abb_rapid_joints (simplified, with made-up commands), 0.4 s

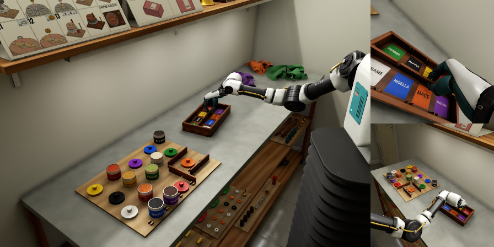R joints 26 41 67 32 -56 8, 537 -581 45, 6 -1 -100, 93 -37 6, 1, tips 15 38 124, 24 54 125, 6 55 125, -10 43 56, -22 42 51. Torso joints 350. Base. Camera 500 859 792, 10 -86 -50, -99 -11 -1
MoveAbsJ [26.3,40.6,66.9,31.8,-56.0,8.2], v10, fine, tool0;
g_MoveTo 1.4;
Set_thumb [15.2,38.2,124.1];
Set_index [23.7,54.2,125.3];
Set_middle [6.4,54.9,125.1];
Set_ring [-10.1,43.2,55.7];
Set_little [-22.1,42.4,50.7];
Set_torso [349.6];
Set_base [0.0,0.0,0.0];

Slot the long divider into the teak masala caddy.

MoveAbsJ [26.2,40.6,66.8,31.8,-55.9,8.2], v10, fine, tool0;
g_MoveTo 3.8;
Set_thumb [15.2,36.0,124.2];
Set_index [23.6,56.4,125.4];
Set_middle [6.4,57.0,125.2];
Set_ring [-10.4,42.6,55.7];
Set_little [-21.6,41.9,51.1];
Set_base [0.2,0.1,0.0];
